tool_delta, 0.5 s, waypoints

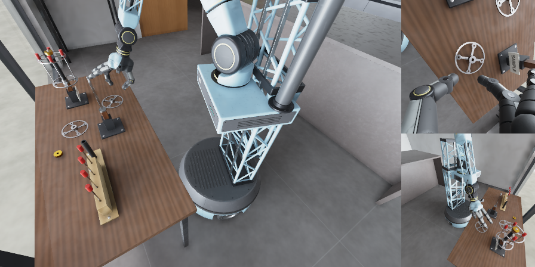R -422 582 850, -38 92 -7, -92 -38 -5, 42, tips 0 -34 176, 30 125 157, 0 32 178, -30 125 157. Base. Camera 1422, 4 75 66, 100 -5 0

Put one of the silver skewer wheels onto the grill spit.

R505506524492522562499t500499500i500500499r500500499 B499500500
